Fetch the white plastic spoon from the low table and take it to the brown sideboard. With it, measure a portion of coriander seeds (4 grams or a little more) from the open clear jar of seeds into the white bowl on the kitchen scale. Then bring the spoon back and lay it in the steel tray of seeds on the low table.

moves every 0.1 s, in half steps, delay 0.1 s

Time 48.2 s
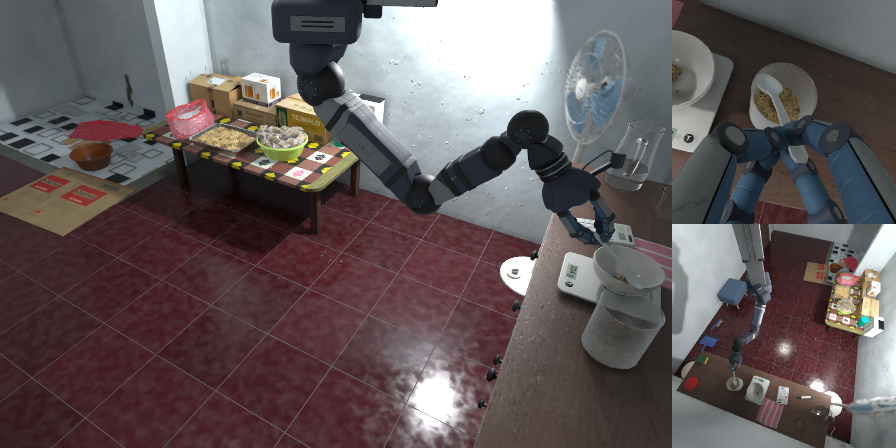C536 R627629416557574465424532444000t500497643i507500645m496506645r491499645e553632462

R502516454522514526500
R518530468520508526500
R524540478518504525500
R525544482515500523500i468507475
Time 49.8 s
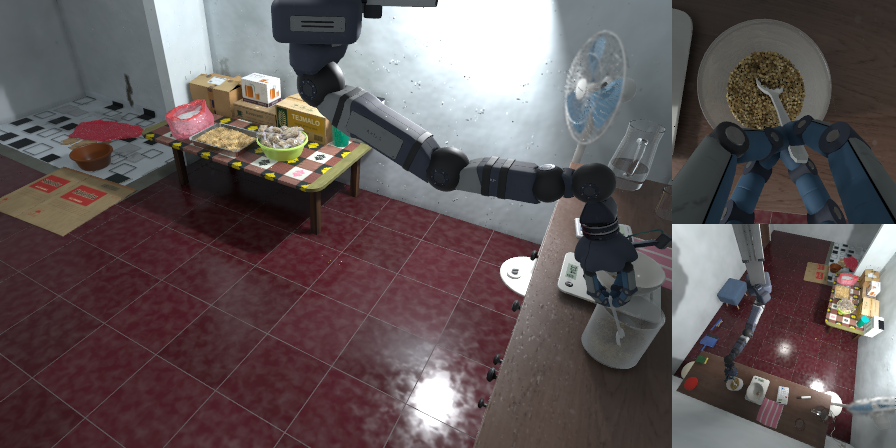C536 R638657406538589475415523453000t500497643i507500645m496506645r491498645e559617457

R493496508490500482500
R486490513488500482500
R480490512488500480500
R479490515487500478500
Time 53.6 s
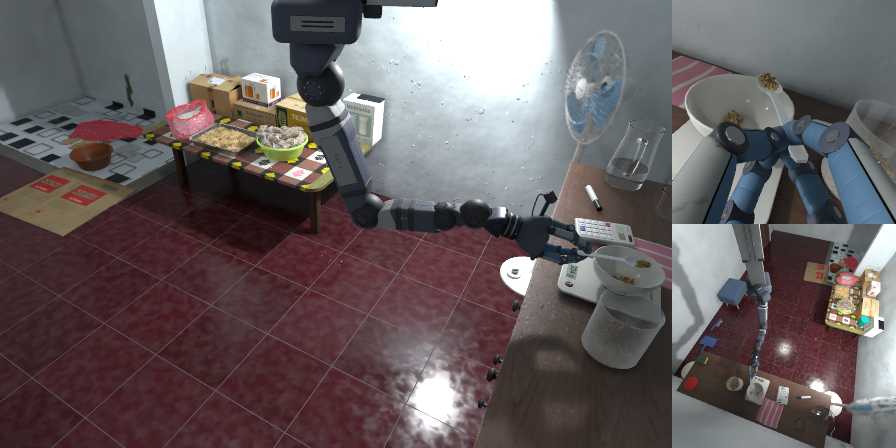C536 R644661448593517468463548420000t500497643i507500645m496506645r491498645e524663489

R518516517476490522500
R516510509464488524500
R511506504456486526500i466504472m504458456
R507504503450484525500
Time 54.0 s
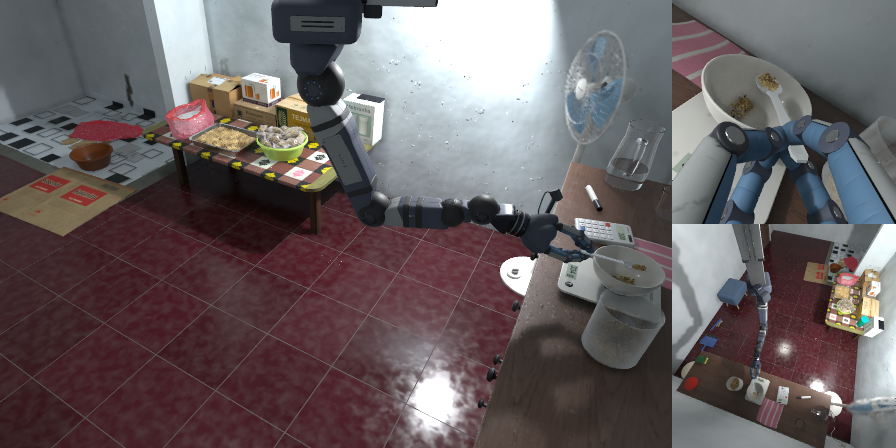C536 R647663450592526470465521409000t500497643i507500645m496506645r491498645e528662489

R505500503445482522500
R505496503443482519500i466505472m503458455
R503496505442482517500
R504496507442480517500
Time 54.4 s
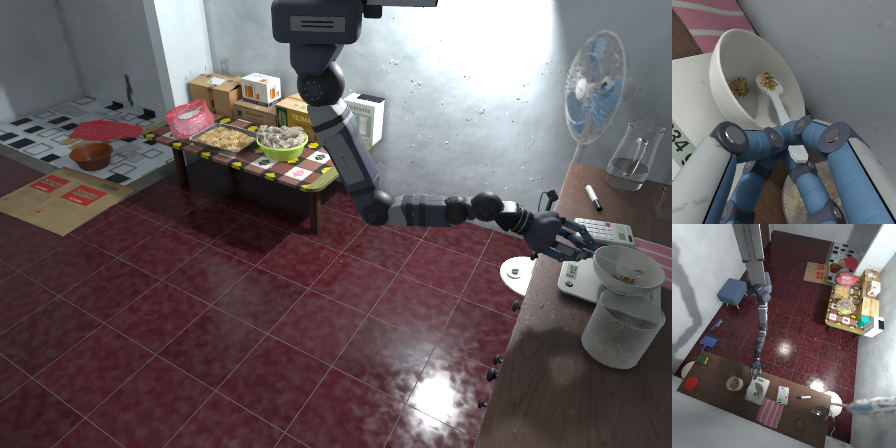C536 R648663451592528471477478405000t500497643i507500645m496506645r491498645e529661489

R504496507440480517500
R504496507440482517500
R502498510440482517500
R502500510442480517500
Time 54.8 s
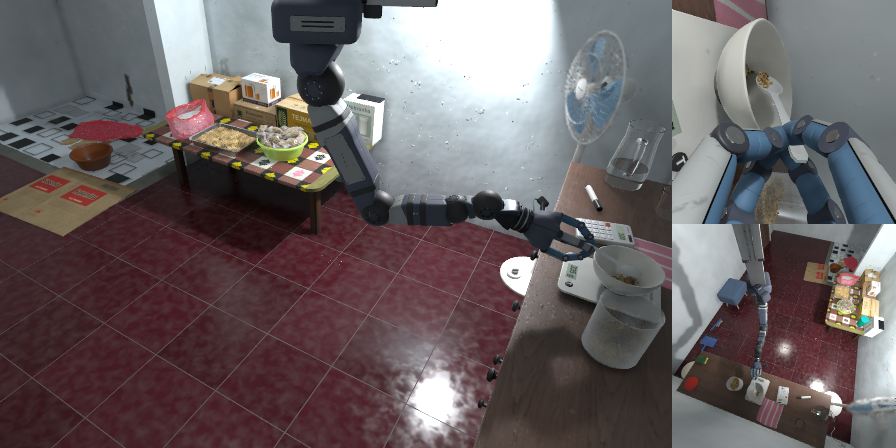C536 R649662453592527472495437422000t500497643i507500645m496506645r491498645e529661489

R502502508448482515500
R502502508455486512500
R502502508467490507500
R501502504479494505500
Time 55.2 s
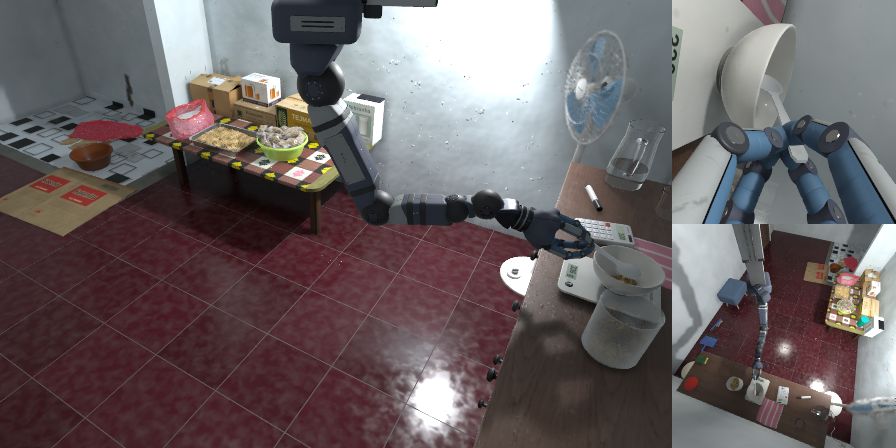C536 R650663455593527473509416447000t500497643i507500645m496506645r491498645e529661490

R500500500490496502500
hold
hold
hold
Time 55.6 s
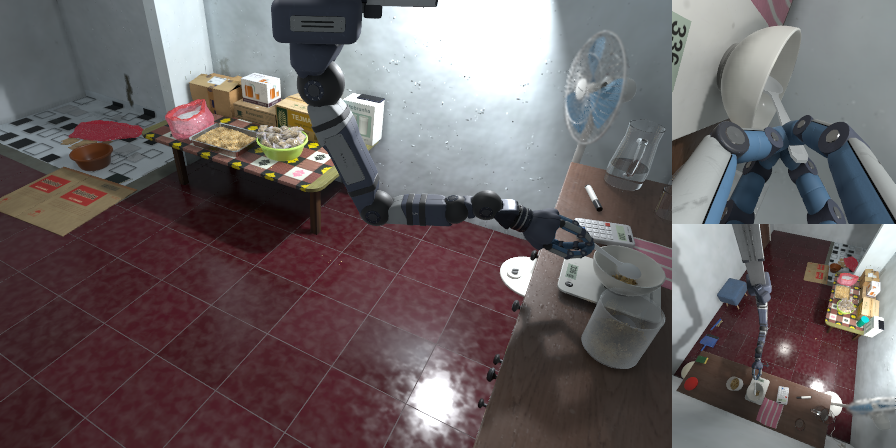C536 R649663455593526474511413451000t500497643i507500645m496506645r491498645e529661489

R497490495510504498500
R492478490521510495500
R486462481537516490500
R482450473552520485500
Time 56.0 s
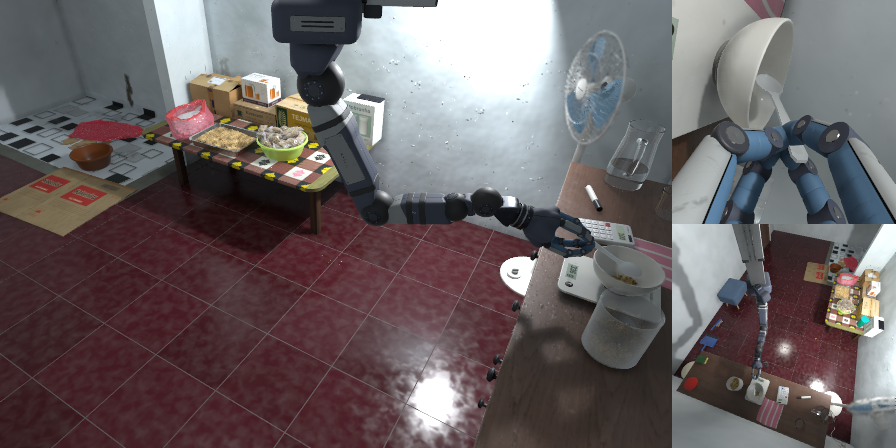C536 R648658453592527472504422438000t500497643i507500645m496506645r491498645e529661489

R478444466562524483500
R475442462564528484500
R473444459567530489500
R471446453571534495500i466505473
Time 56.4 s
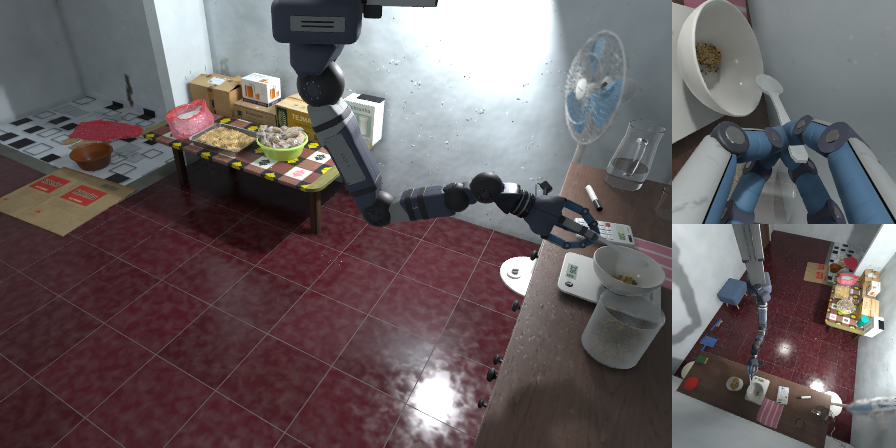C536 R642647445589531467482459411000t500497643i507500645m496506645r491498645e531659486

R472448447571538499500
R474452446570540503500
R472454447570542503500m503458454
R472456445566546504500
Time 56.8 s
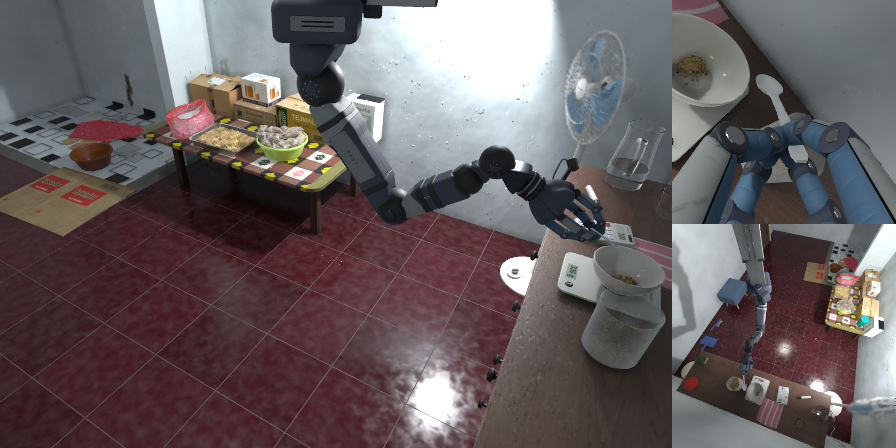C536 R636637433579549463455506411000t500497643i507500645m496506645r491498645e542651478

R469460441559544508500
R467464432550544512500
R469472431540538516500
R470480429533532519500
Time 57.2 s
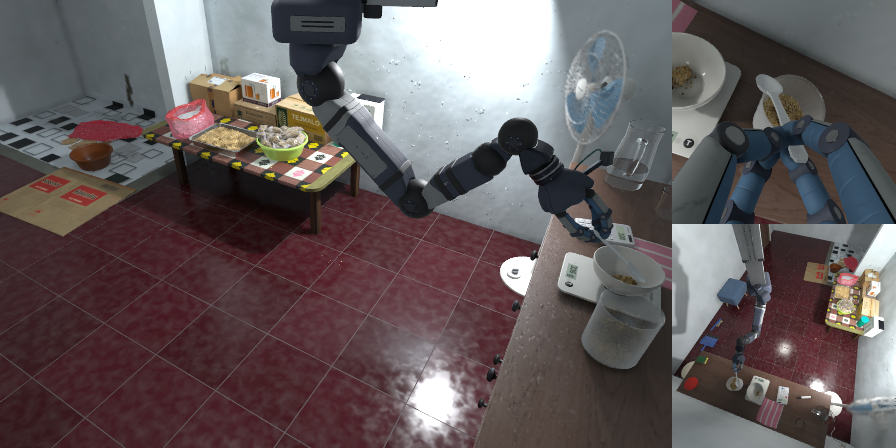C536 R629630420563568463429532437000t500497643i507500645m496506645r491498645e551637466

R483496438528524525500
R500512451524516525500
R515528466520510526500
R523540475518504527500i467504473
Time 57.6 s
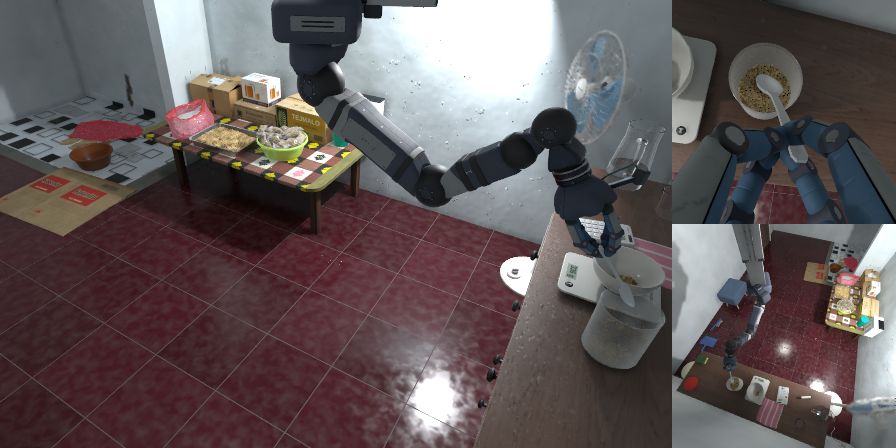C536 R627632409545584470416528453000t500497643i507500645m496506645r491498645e557622457

R526544480516500525500
R523546485515500521500
R520548489510500516500
R517550492506498509500
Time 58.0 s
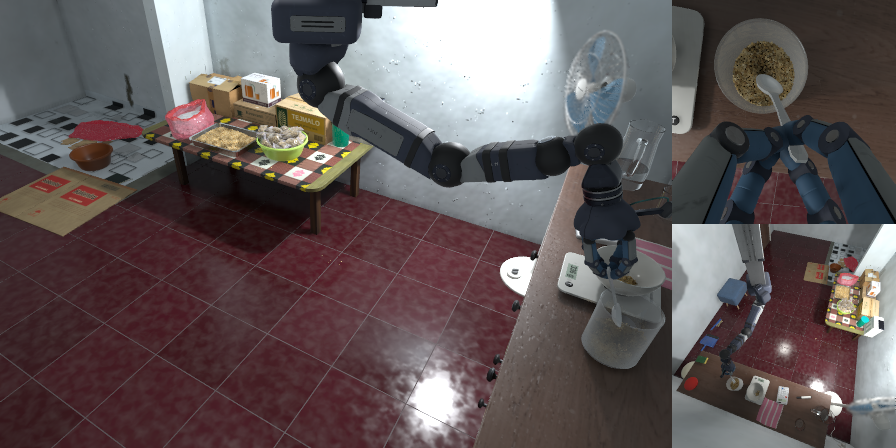C536 R632643406530593480412518456000t500497643i507500645m496506645r491498645e561608454

R513550495
R512550499497498497500
R512548499495500495500
R514540499494500493500
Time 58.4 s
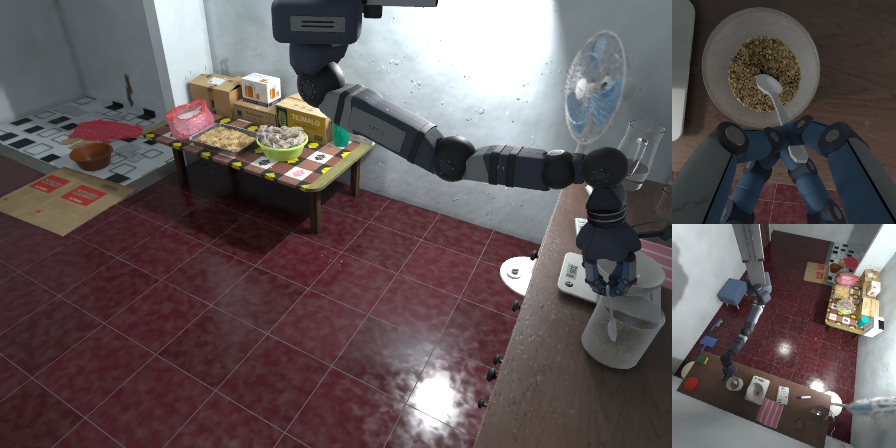C536 R634653406530593480412519455000t500497643i507500645m496506645r491498645e561609455

R516528499494498489500
R517518502491498488500
R513510503491498486500
R511504506490498484500
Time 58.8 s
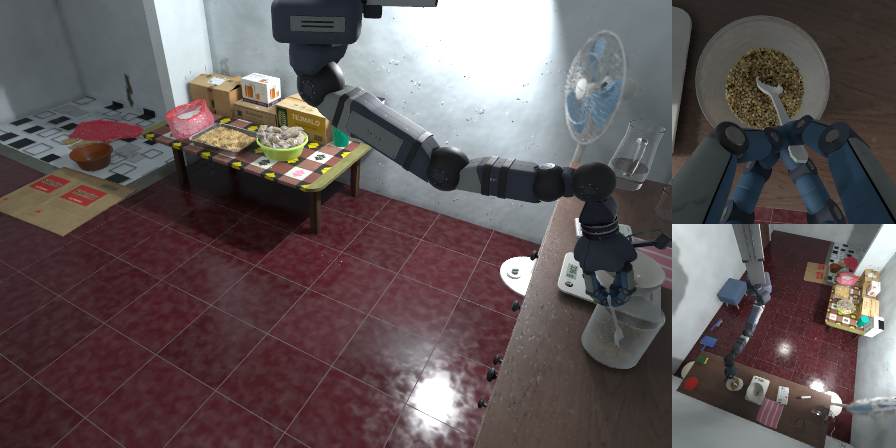C536 R638657405538589475415523453000t500497643i507500645m496506645r491498645e559616457

R500498508490498482500i463502466m504460461
R488492511488500480500
R480490512488500480500i466505472m504458455
R479492515488500480500i467505473
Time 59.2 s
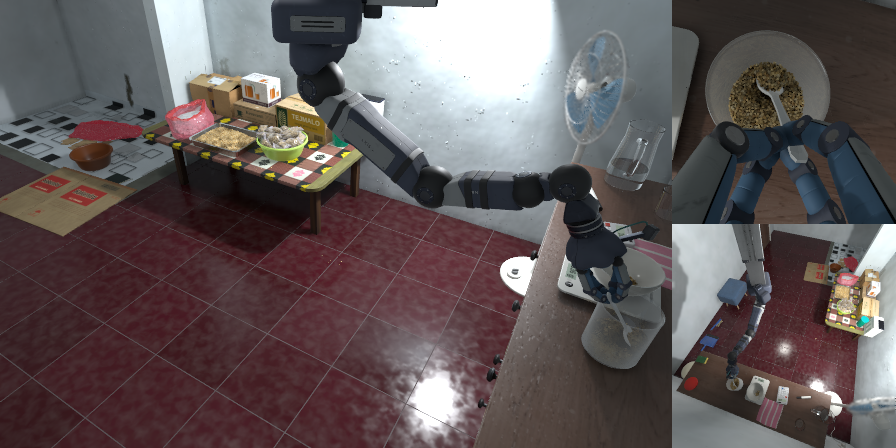C536 R636655407550581468419530451000t500497643i506500645m496506645r491498645e553631461

R479492515485500479500
R479492515485500477500
R479494515485500477500
R478494513484500475500
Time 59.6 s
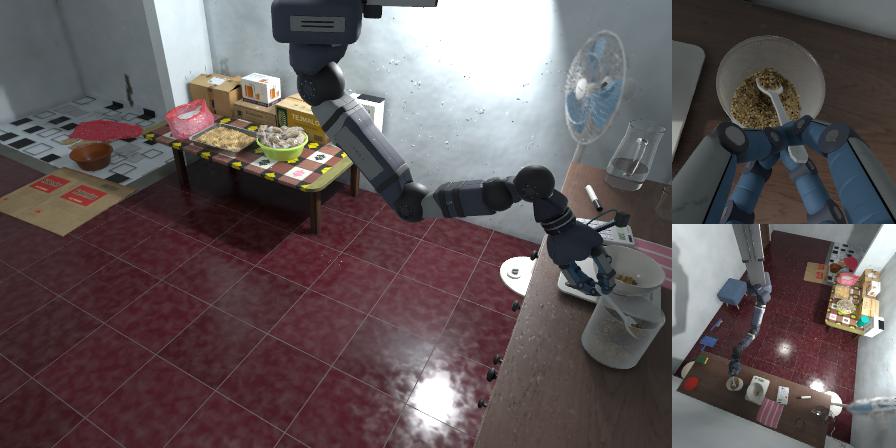C536 R632653410562568460424538447000t500497643i507500645m496506645r491498645e544644467

R478500513484500473500
R478504513484500473500
R480508512481500471500
R482510510481500469500
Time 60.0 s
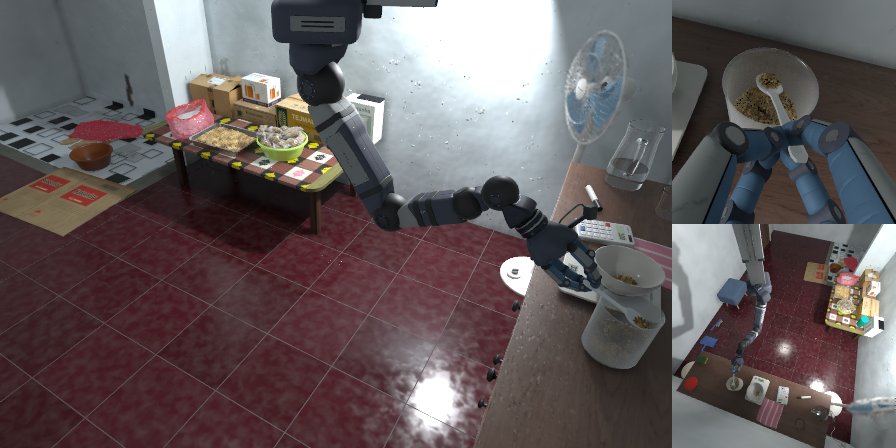C536 R628653413574549453433545442000t500497643i507500645m496506645r491498645e533656474

R484510510481500469500
R486506509479500470500
R488502509479500470500
R489500506484500473500
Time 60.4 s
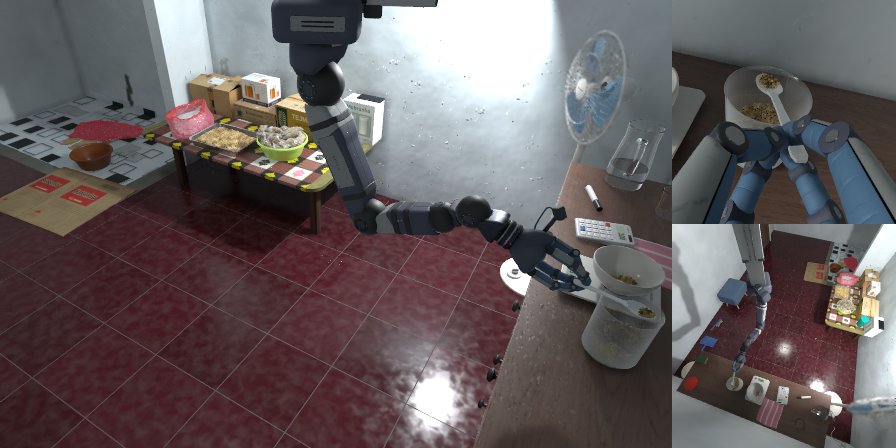C536 R625653415582524448443550435000t500497643i507500645m496506645r491498645e521663481

R493500504488500480500
R496498501491500486500
hold
hold
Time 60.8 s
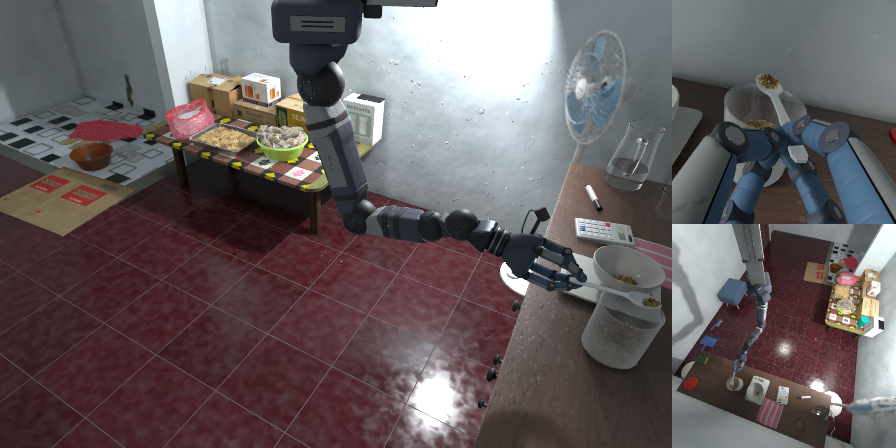C536 R624653415584512446449551431000t500497643i507500645m496506645r491498645e518665484

hold
Rm503458454
hold
Ri467505474
R503500503
R506500511500498498500
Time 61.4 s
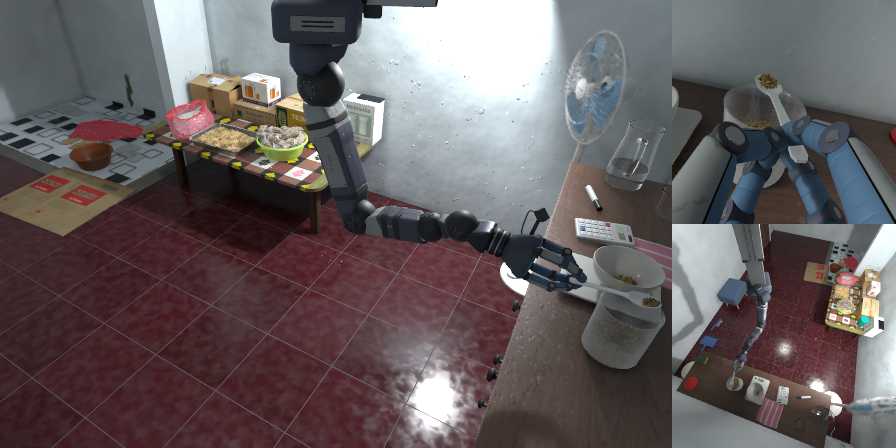C536 R624653415584512446449551431000t500497643i507500645m496506645r491498645e518665484

R513498524500496498500
R520500537498492498500
R527502549498490498500
R534506560500486498500
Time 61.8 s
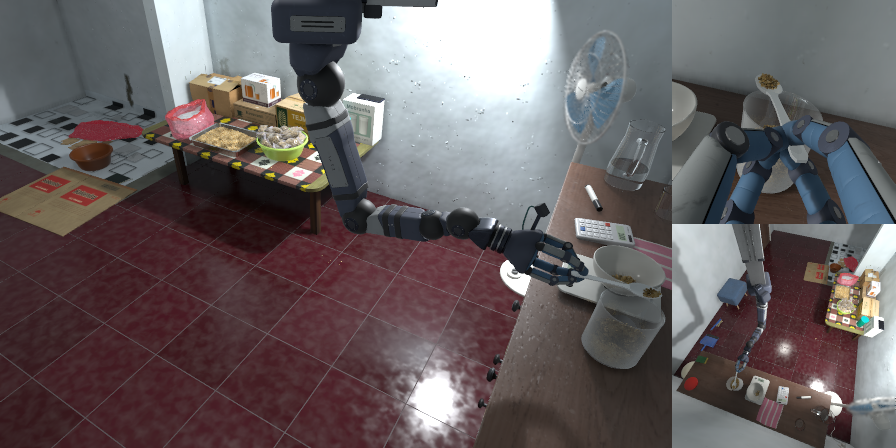C536 R628653423586510451453551428000t500497643i507500645m496506645r491498645e518665486

R539508567500484500500
R541512567500484500500
R541516565500486502500
R537520557503488503500
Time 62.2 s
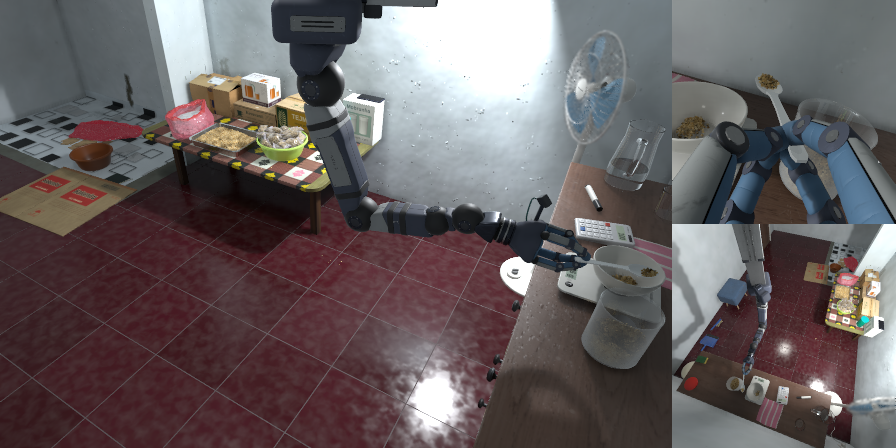C536 R637655437591510460461551423000t500497643i507500645m496506645r491498645e520665488

R533520550504488507500
R530522543502490510500
R528520535499490513500
R525520529493490516500
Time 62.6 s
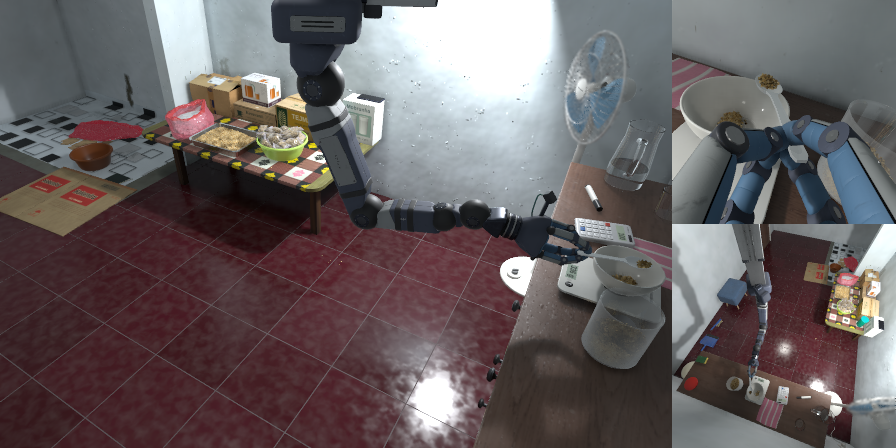C536 R644660447593517467463549421000t500497643i507500645m496506645r491498645e524664489

R521516520481490518500
R518514515470488523500
R512510508460486525500
R509506504452486525500
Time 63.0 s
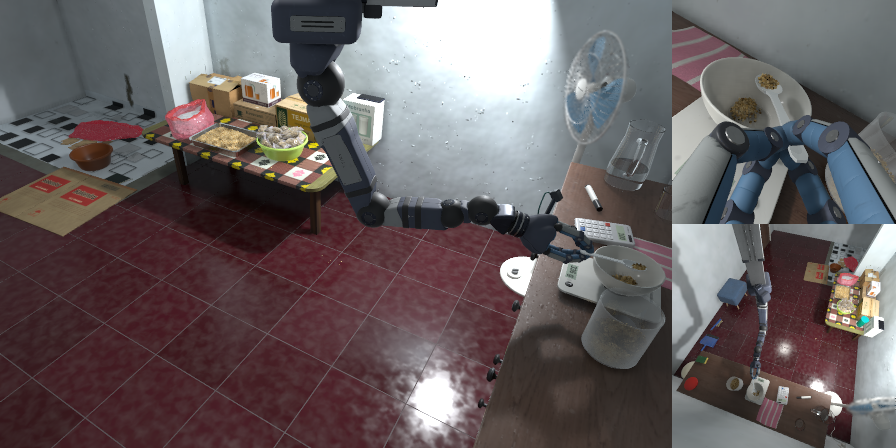C536 R647663450592526471464526410000t500497643i507500645m496506645r491498645e527662489

R507500503447484522500
R505496503443482521500
R502496502443482519500
R503496505442482517500
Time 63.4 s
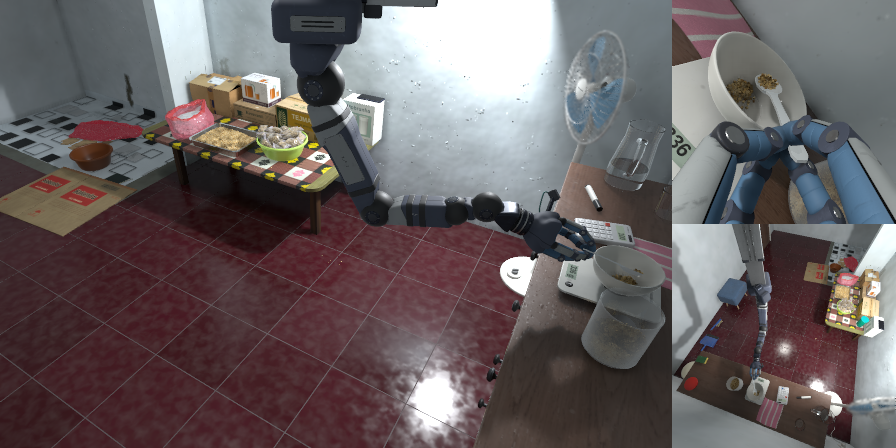C536 R648663451592528471475483405000t500497643i507500645m496506645r491498645e529661488

R504496507440480517500
R504496507440480517500
R504496507440480517500m503458453
R505498511440482517500
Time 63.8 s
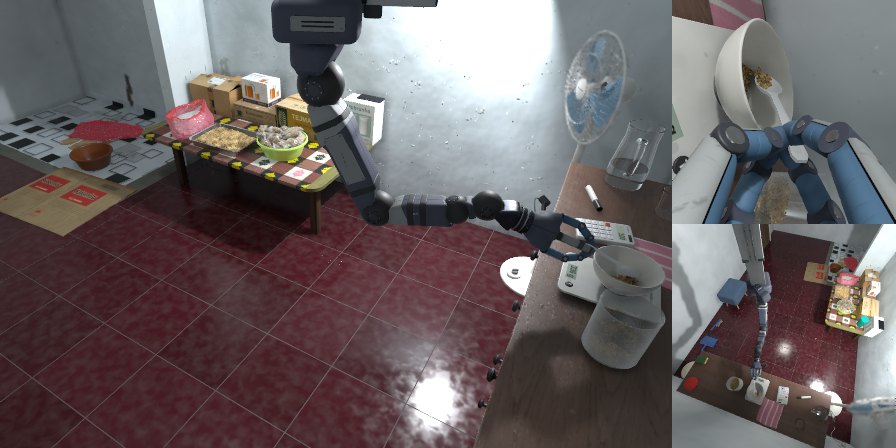C536 R649662452592527472493442419000t500497643i507500645m496506645r491498645e529661489

R502500510444482516500
R502502510452484513500
R501502506461488510500
R501502506473492508500i468505474
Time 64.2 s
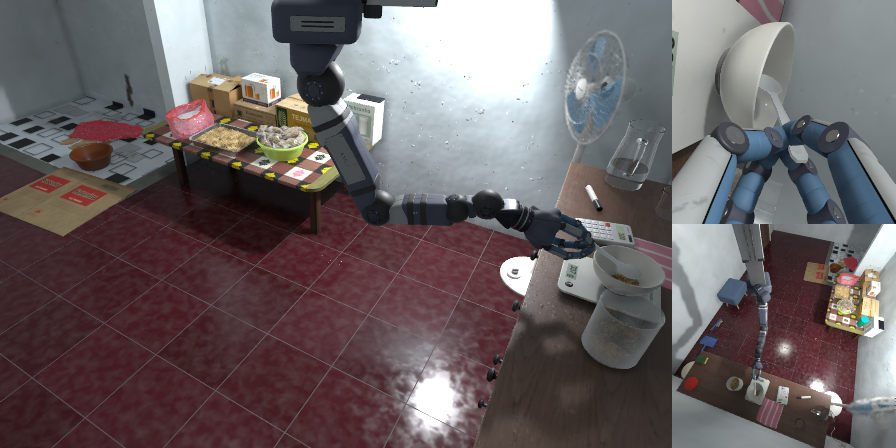C536 R650663454592527473508417445000t500497643i507500645m496506645r491498645e529661489

R500500502484494503500
hold
hold
hold
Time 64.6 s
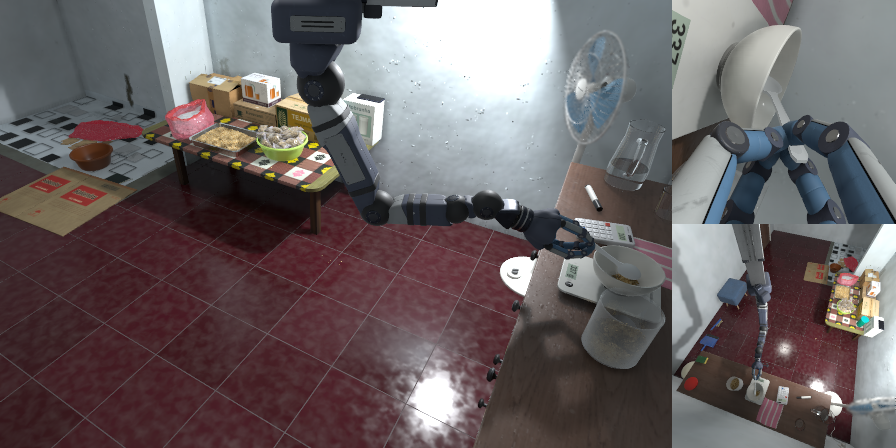C536 R650663454593527474511413451000t500497643i507500645m496506645r491498645e529661489

hold
R497492495510504498500i468505475
R492480490521510493500
R486462481537516490500
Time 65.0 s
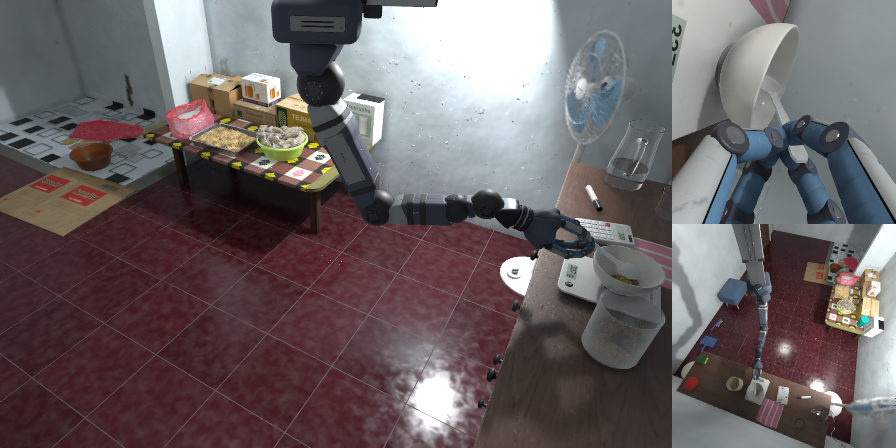C536 R649661453592527472507417445000t500497643i507500645m496506645r491498645e529661489

R480450474552520485500
R476442466562524483500
R475442462566528484500
R475444458567530489500
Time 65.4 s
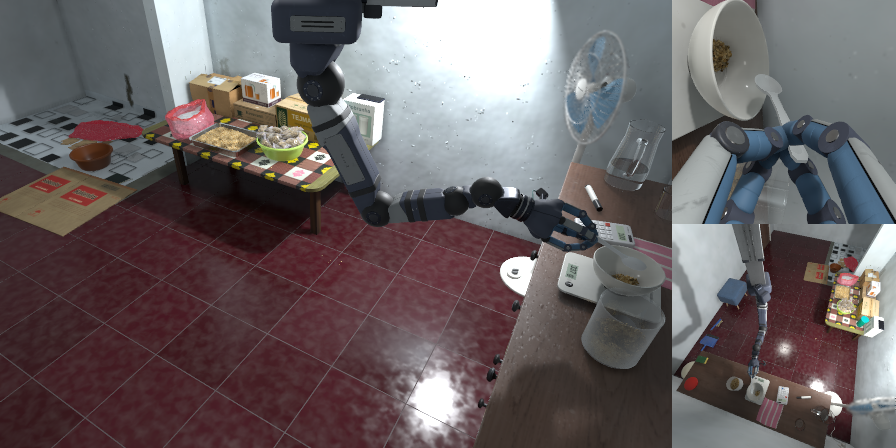C536 R644649447591529468487448416000t500497643i507500645m496506645r491498645e530660487

R473448453569534495500
R471450449571538499500
R472452447572540503500
R472454447570542503500
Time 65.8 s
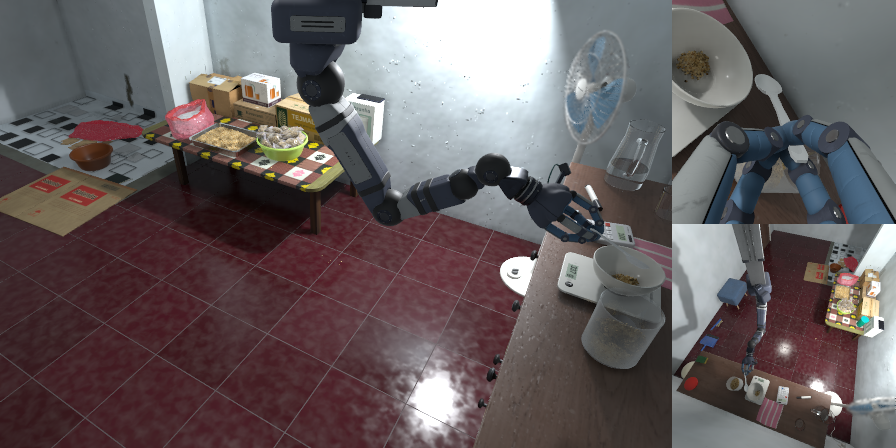C536 R638639437582544464462495408000t500497643i507500645m496506645r491498645e539654480

R472456445566544504500
R469460443557544508500m503457452
R467464433548542512500
R465472426541540518500
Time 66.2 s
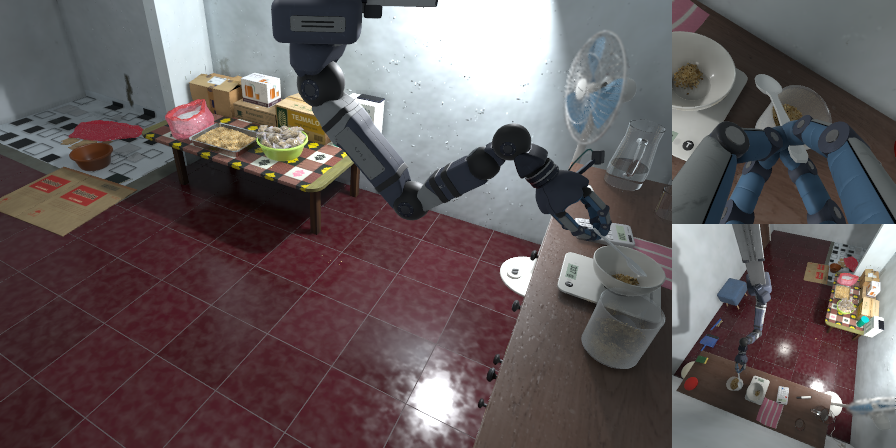C536 R631631424568563463435528430000t500497643i507500645m496506645r491498645e549641469

R471480431535534519500
R483494438527524523500
R498512451524516525500
R515528466522508526500
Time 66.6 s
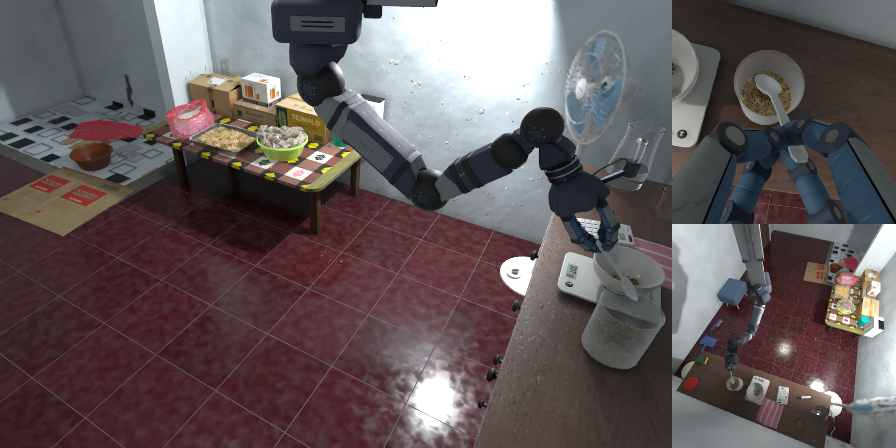C536 R626631411549581468418530451000t500497643i507500645m496506645r491498645e555626459

R523538475518504527500
R524544480516502525500
R525546484513500522500
R522548487509498514500
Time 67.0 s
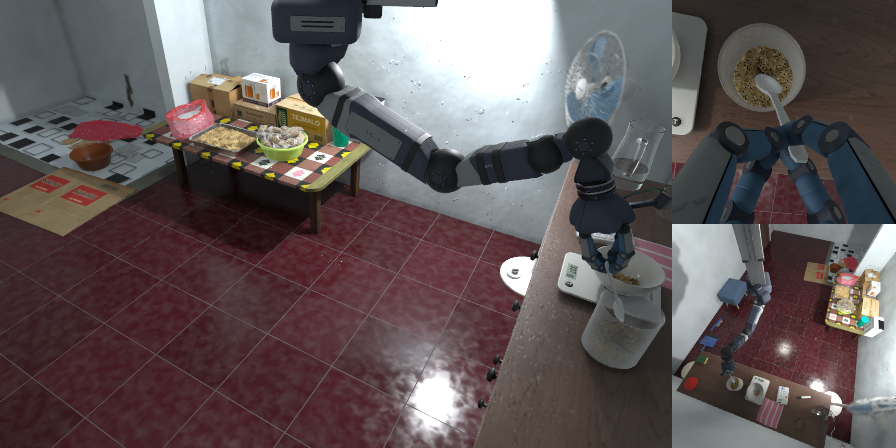C536 R631640407532592478413520456000t500497643i507500645m496506645r491498645e560611454

R519548492506498509500
R516550497500498502500
R514548499497498497500
R511544502494500491500
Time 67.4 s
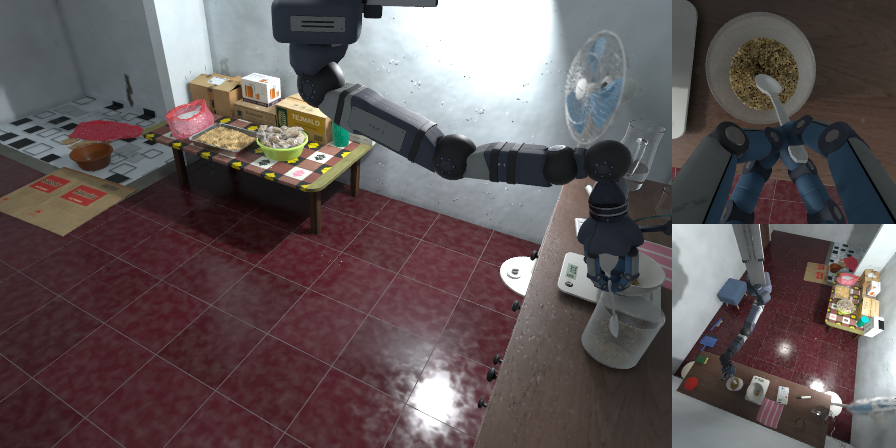C536 R634650405529594480412518455000t500497643i507500645m496506645r491498645e561607454

R513532503491500488500
R513524503490498484500
R511516504488498480500
R506510509488498480500
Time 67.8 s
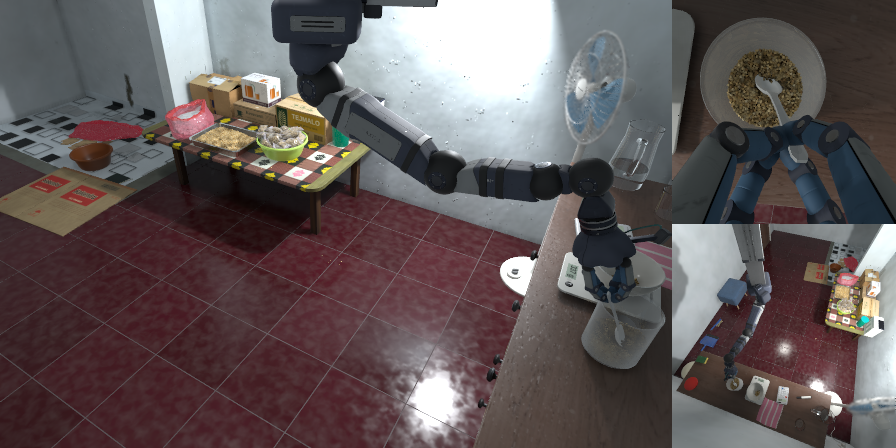C536 R637655406540588474415524453000t500497643i507500645m496506645r491498645e558620457

R498504511488498480500
R490498510487498478500
R483494514485500477500
R479492515485500477500
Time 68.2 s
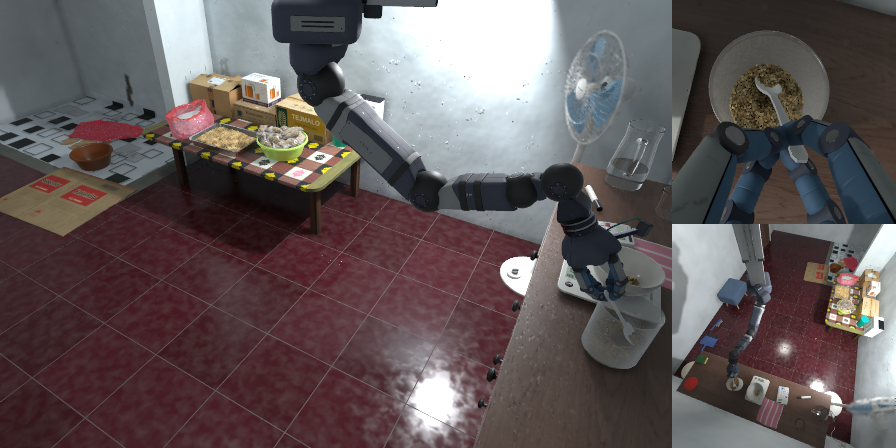C536 R635655408553578466420532450000t500497643i507500645m496506645r491498645e551635462

R479492515485500477500
R478494513485500477500i468505476
R478496513485500477500
R480500512484500475500
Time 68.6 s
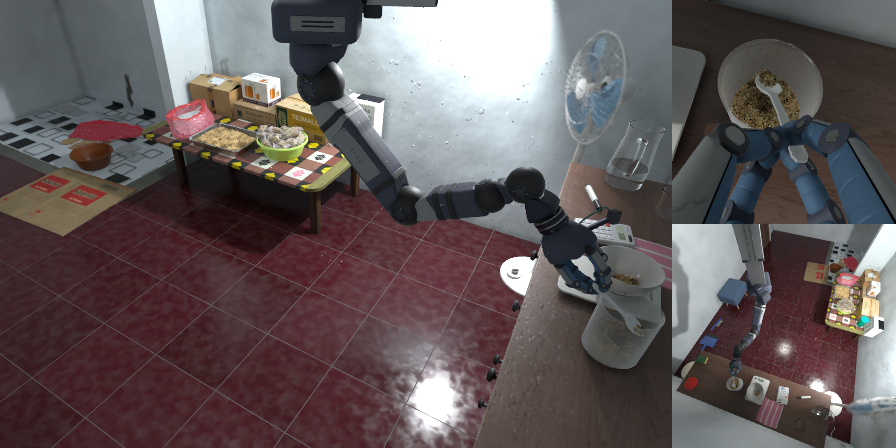C536 R631653411565563458426540445000t500497643i507500645m496506645r491498645e542647468

R480504512484500473500
R480510512481500471500
R480512512481500469500m504457451
R484510512481500469500
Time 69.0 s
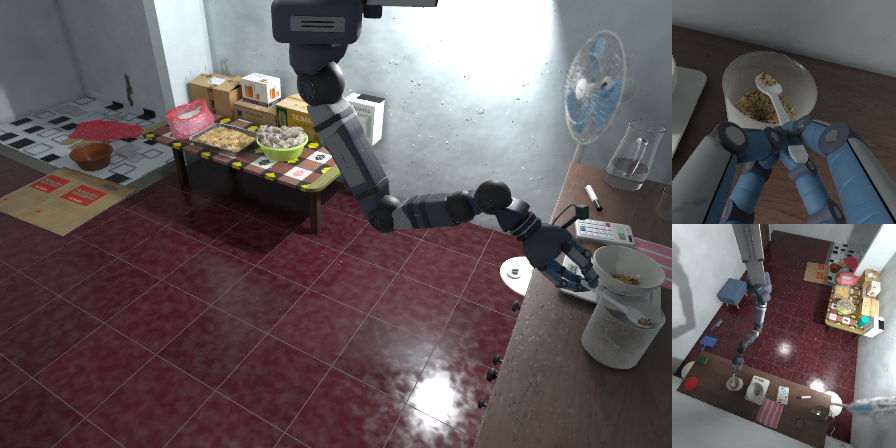C536 R627654414576543451435547440000t500497643i507500645m496506645r491498645e530658476

R485506507481500469500
R487500507481500469500i468505475
R489498506482500473500
R493500504485500479500
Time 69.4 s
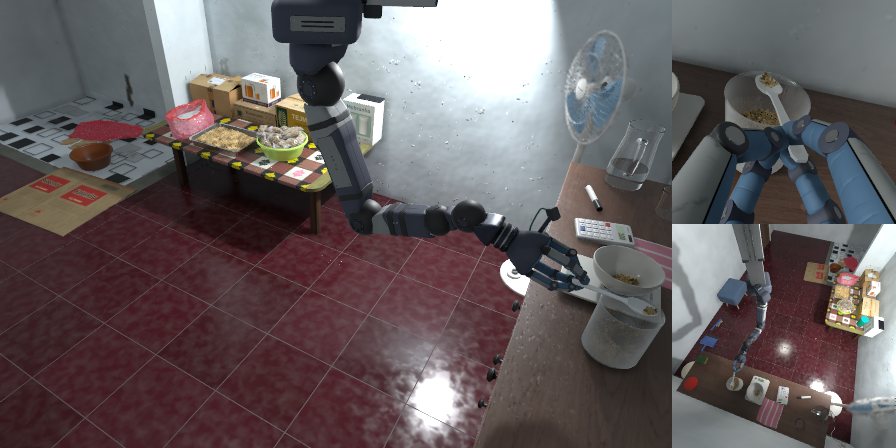C536 R624653415583519447445551433000t500497643i507500645m496506645r491498645e520664483

R497500503491500486500
R498498500496500493500
hold
hold
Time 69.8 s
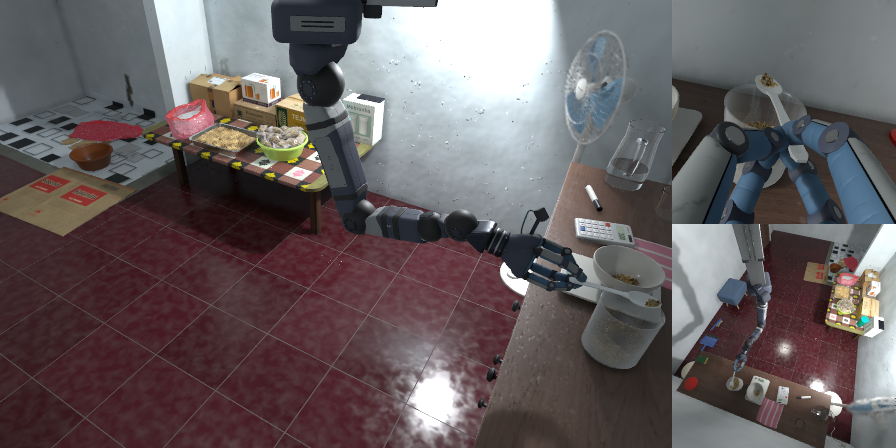C536 R624653415584511446449551431000t500497643i507500645m496506645r491498645e517665484

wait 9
R504500507
R510500516500496498500
R517500529500494498500i468505476
R523500540498492498500
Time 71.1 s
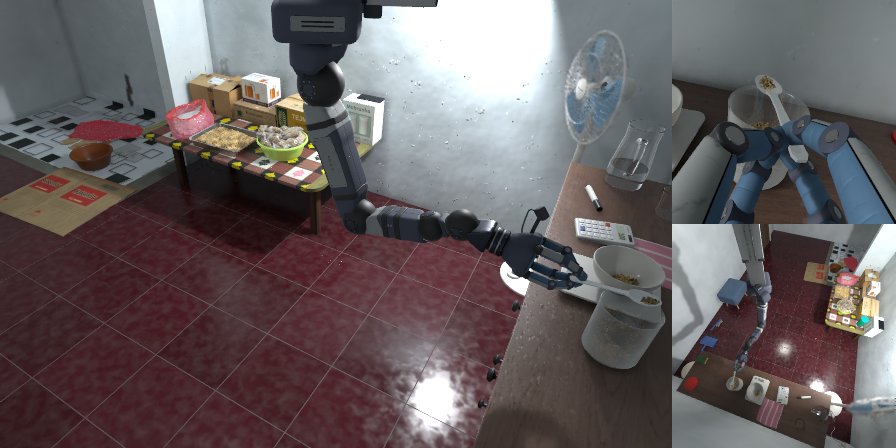C536 R625653418585511448450552430000t500497643i507500645m496506645r491498645e518665485

R533502556498488498500
R537508566500486498500
R540512569500484500500
R541516567500484502500
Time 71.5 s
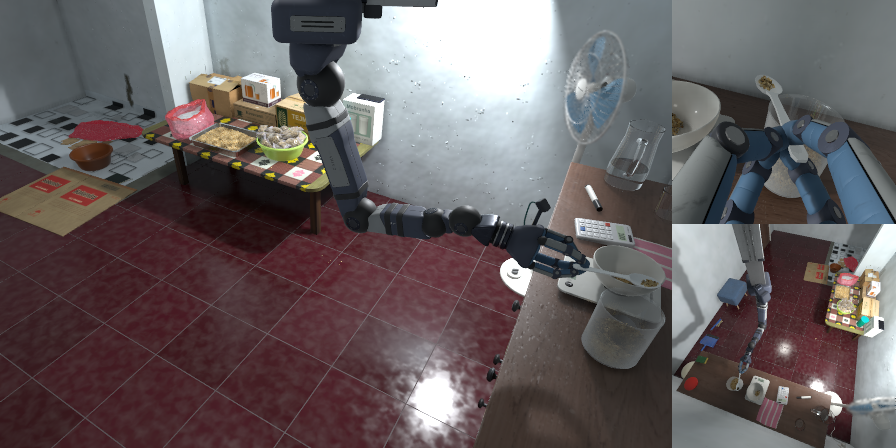C536 R632654430589510455457551426000t500497643i507500645m496506645r491498645e519665487

R539516559501486504500
R536518554503488505500
R531522549504490507500
R529522541502490510500
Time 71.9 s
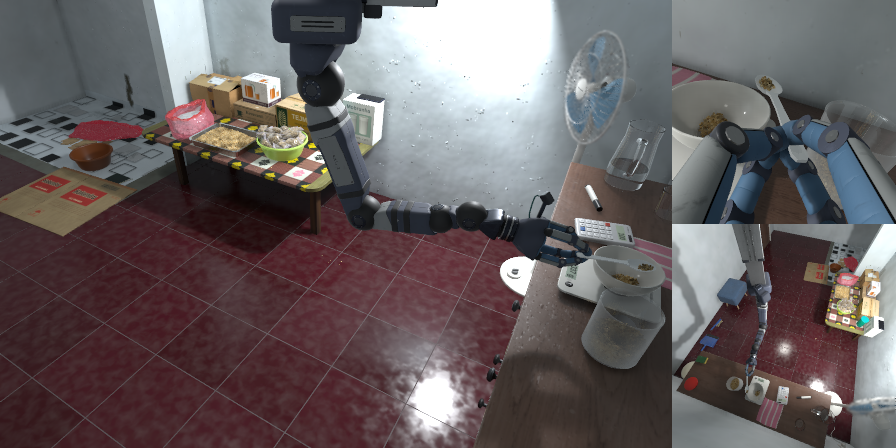C536 R641658443592513464463551423000t500497643i507500645m496506645r491498645e522664489

R525520531495490513500
R524518524487490517500
R518516517476490522500
R515510511464488524500
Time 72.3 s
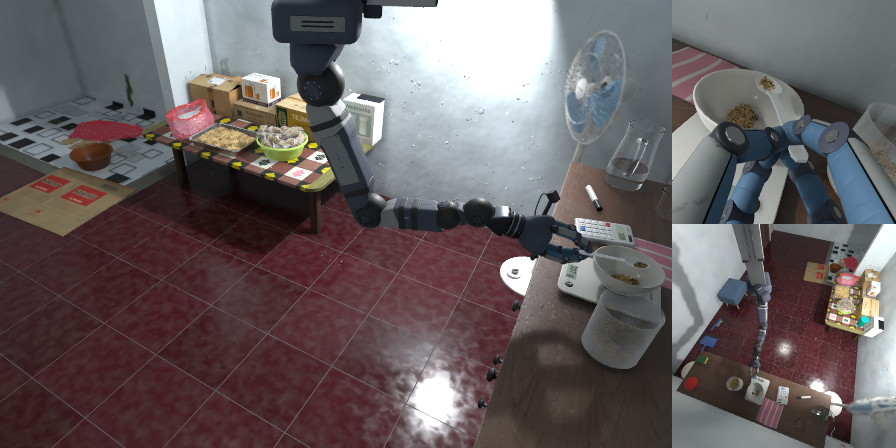C536 R646662449593521469463542417000t500497643i507500645m496506645r491498645e526663489

R511508506456486526500m504457450
R509504502450484523500
R506498501445482522500
R503496503443482521500
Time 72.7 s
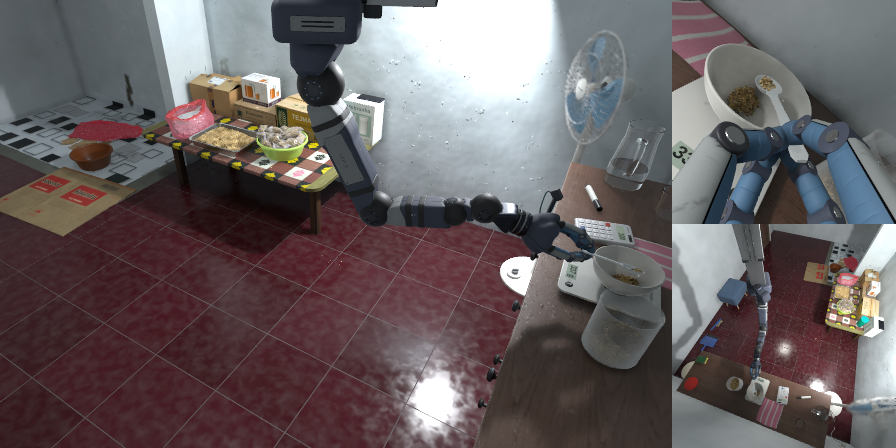C536 R648664450592527471468505405000t500497643i507500645m496506645r491498645e529661488

R503494505442482517500
R504496507442480517500
R504496507440480517500
R504496507440480517500
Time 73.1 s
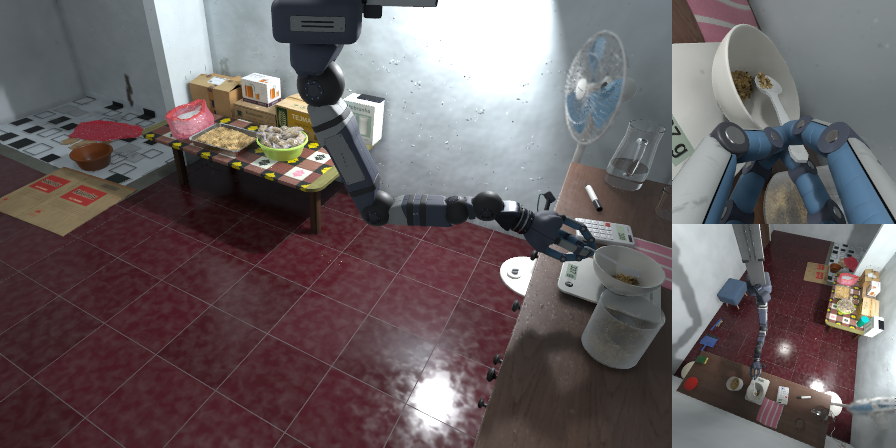C536 R649663452592528472484462409000t500497643i507500645m496506645r491498645e529661489

R502498510440482517500
R502500510442482517500
R502502510448482513500
R502502508455484512500
